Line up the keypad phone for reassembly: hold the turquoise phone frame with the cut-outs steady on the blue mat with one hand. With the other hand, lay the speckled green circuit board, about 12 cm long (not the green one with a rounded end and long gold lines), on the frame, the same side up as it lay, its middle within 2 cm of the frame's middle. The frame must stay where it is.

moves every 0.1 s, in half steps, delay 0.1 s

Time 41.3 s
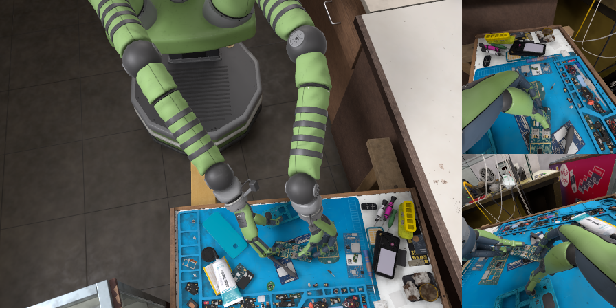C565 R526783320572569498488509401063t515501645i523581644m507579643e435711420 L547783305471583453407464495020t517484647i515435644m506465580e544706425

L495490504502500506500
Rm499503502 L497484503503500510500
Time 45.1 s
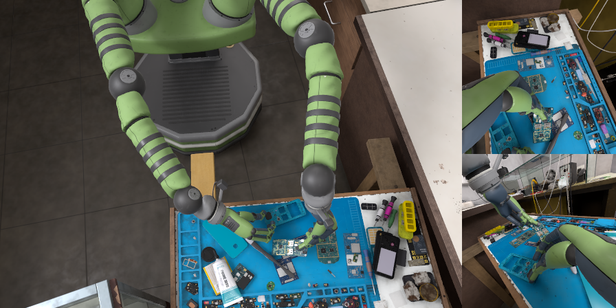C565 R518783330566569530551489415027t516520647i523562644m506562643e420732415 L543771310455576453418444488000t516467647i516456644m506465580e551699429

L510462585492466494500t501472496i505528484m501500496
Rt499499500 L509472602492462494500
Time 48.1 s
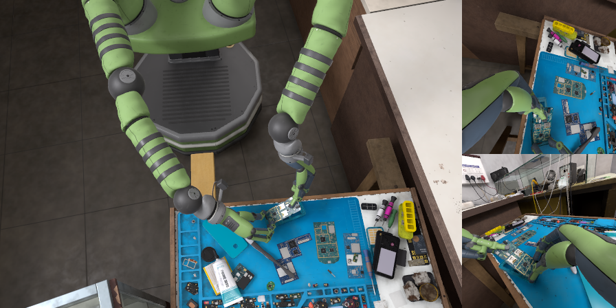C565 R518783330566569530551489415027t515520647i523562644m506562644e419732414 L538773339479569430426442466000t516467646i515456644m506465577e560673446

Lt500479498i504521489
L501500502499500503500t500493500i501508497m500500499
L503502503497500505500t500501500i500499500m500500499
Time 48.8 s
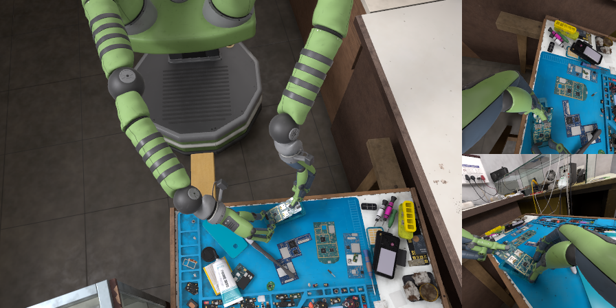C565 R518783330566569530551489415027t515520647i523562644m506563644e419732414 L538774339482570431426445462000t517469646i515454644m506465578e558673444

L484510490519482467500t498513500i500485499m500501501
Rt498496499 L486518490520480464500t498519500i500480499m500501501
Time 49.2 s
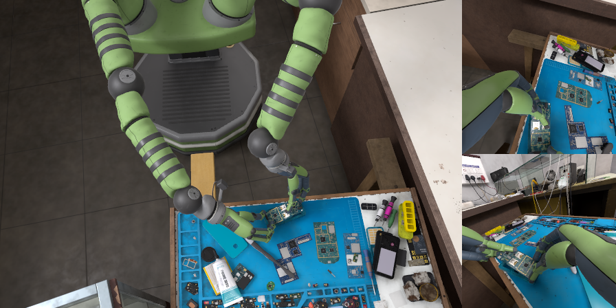C565 R518783330566569530551489415027t515520647i523562644m506562644e419731414 L537777338506579440421466448019t516485647i515434643m506467580e545678434

L497522499512488477500t499501499
L503518501
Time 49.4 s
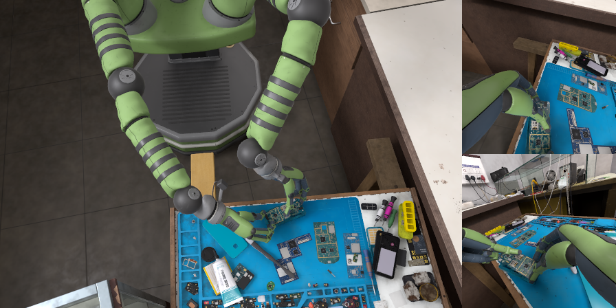C565 R518783330566569530551489415027t515520647i523562644m506562644e419731414 L538780338515582444421476443020t516484647i515432643m506467581e540682430

L508510504501498496500i500501500
R499502504 L508506506
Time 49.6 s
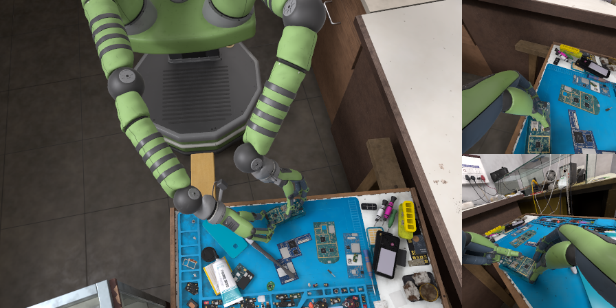C565 R518783330566569530551489415027t515520647i523562644m506562644e419731414 L538781338517581444422477442019t516483647i515432644m506467581e540683429

L508502506
L510500505
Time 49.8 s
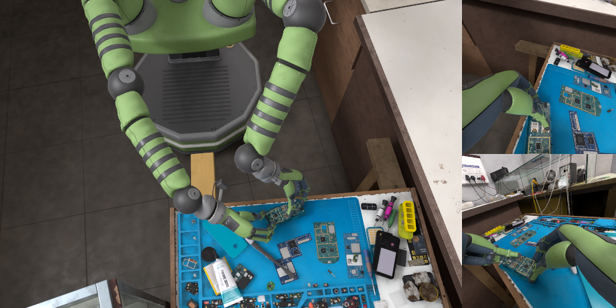C565 R518783330566569530551489415027t515519647i523562644m506562644e419731414 L539782338517581445421477442018t517483647i515433644m506467581e540683429

L512500505t498504499
Rt499496500m500503502 L512500505t498505499
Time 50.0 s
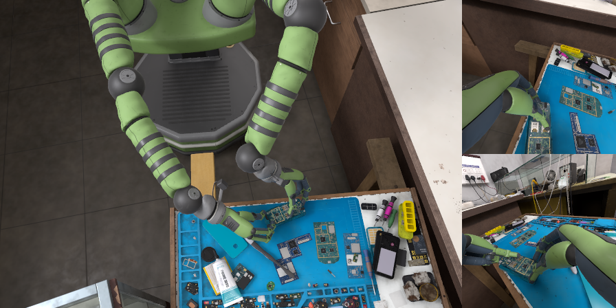C565 R518783330566569530551489415027t515519647i523562644m506562644e419732414 L540782338517581445421477442018t516483647i515433644m506467581e540683429

L513500506t498504499
L515500508t499503499
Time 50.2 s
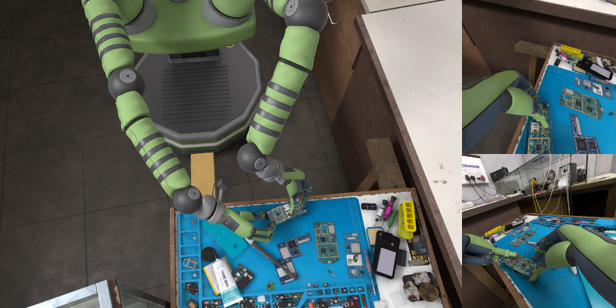C565 R518783330566569530551489415028t515518647i523562644m506562644e419732414 L541782339517581444421477442019t516484647i515435643m506467581e541683430

R497502505m500504501 L518498509t499502499i500497501
L517494507
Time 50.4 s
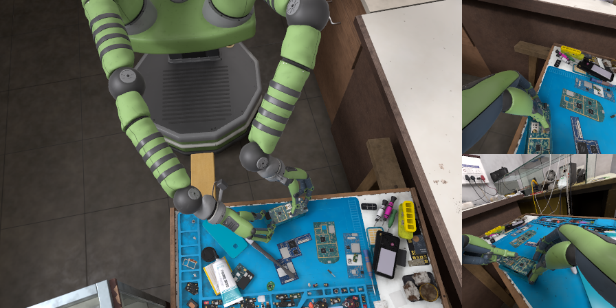C565 R518783330566569530551489415029t515518647i523562644m506562644e419732414 L543782339517581445422477442019t516484647i515433644m506467581e542682430

Rt499498499 L513494506i500499500
hold
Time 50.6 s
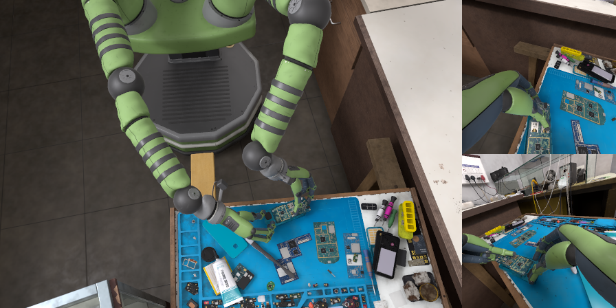C565 R518783330566569530551489415029t515518647i523562644m506563644e419731414 L544782340517581444421477442019t516483647i515432644m506467581e543682431

Li500501500
Rt499498499 Lm500499501
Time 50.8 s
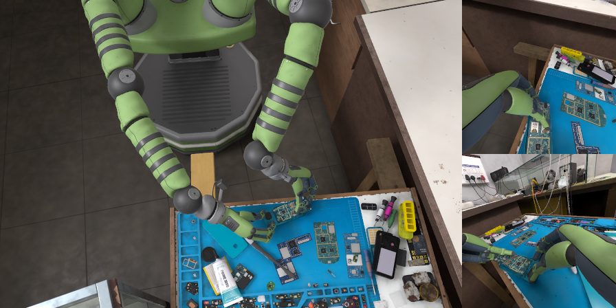C565 R518783330566569530551489415028t515519647i523562644m506563644e419731414 L545782340517581445421477442019t516483647i515432644m506467581e543682431

hold
Lt499505499i500499500
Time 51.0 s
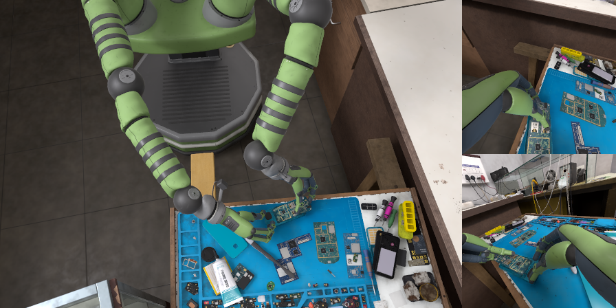C565 R518783330566569530551489415027t515520647i523562644m506563644e419731414 L545782340517581445421477442019t516483647i515433644m506466582e543682431

Rm500502501 L493496498t499510498i500493500
L490494495t499515497i500488500
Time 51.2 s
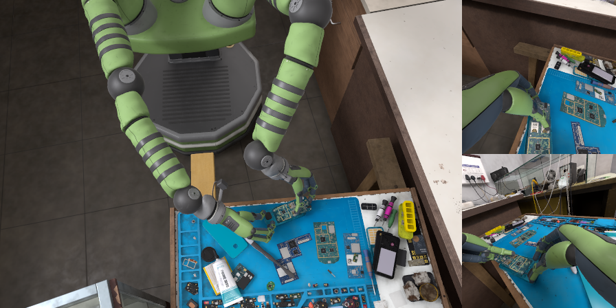C565 R518783330566569530551489415027t515520647i523562644m506563644e419731414 L545782340517581445422477442022t516485647i515430644m506466582e543682431

L486494494
L486496494t499510498
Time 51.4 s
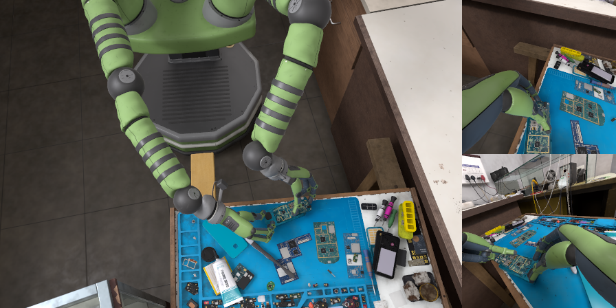C565 R518783330566569530551489415027t515520647i523562644m506563644e419731414 L544781339517581445422477442031t516490646i515423644m506466582e543682431

L483496493
L483494493
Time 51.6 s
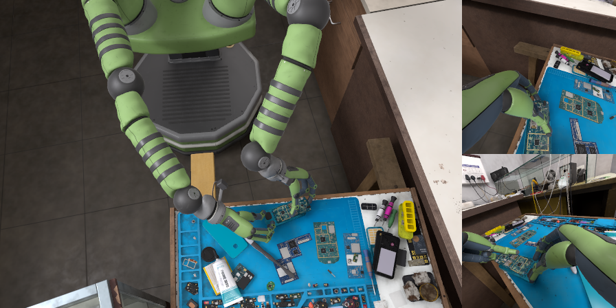C565 R518783330566569530551489415027t515520647i523562644m506563644e419731414 L542781339517581445422477442036t516494646i515420644m506466582e542682430

L481494493m500500499e493512492
Rm500501502 L484496495t499503500m501501499
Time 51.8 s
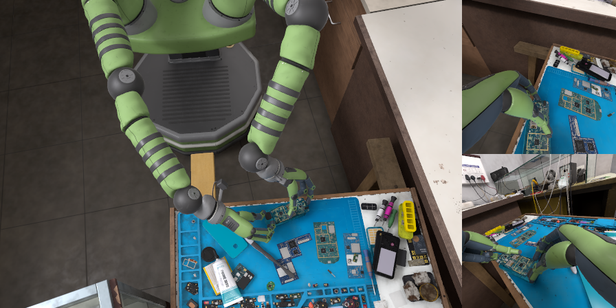C565 R518783330566569530551489415027t515520647i523562644m506563644e419731414 L541781338517581445421477442037t516495646i515420644m506466582e541683430

L486498496
Rt499496499 L491496497
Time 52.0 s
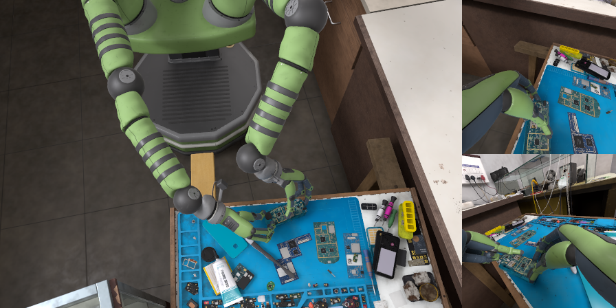C565 R518783330566569530551489415027t515520647i523562644m507563644e419731414 L539781337517582445421477442039t516497646i515420644m506467582e540684429

R499502504 L493496498
Rm499501500
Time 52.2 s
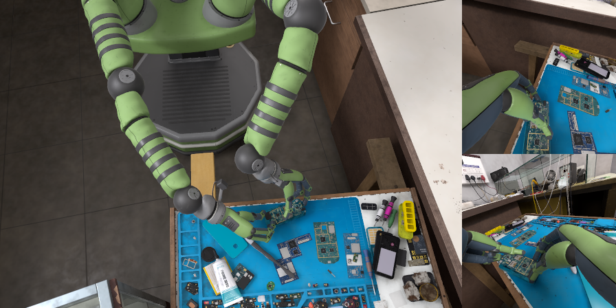C565 R518783330566569530551489415027t515520647i523562644m507563645e419731414 L539781337517581445421477442039t516498646i515420644m507467582e540684429

L501500502
L506500505
